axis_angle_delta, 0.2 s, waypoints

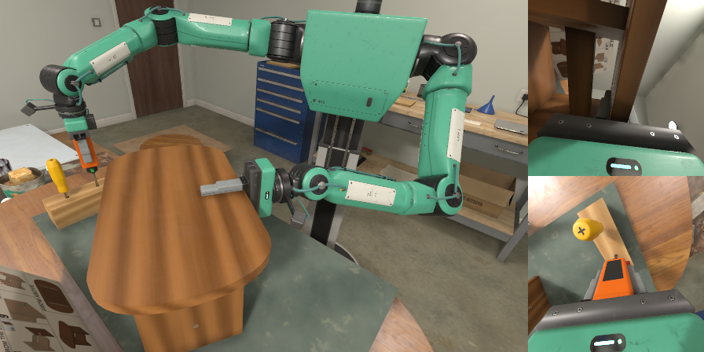R 583 -651 372, -1 1 -100, -56 -83 0, 42. L 711 -156 471, 67 -74 0, 0 0 100, 18. Base. Camera 1054 76 772, -80 -29 -53, -38 92 6

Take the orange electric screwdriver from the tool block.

right position: -0.3 0.6 4.3; rotation: 0.09 0.38 0.92 0.3; gripper: 3.2
left position: -0.1 0.0 -1.0; rotation: -0.88 -0.48 0.01 1.8; gripper: 0.0
base: 0.0 0.0 0.1
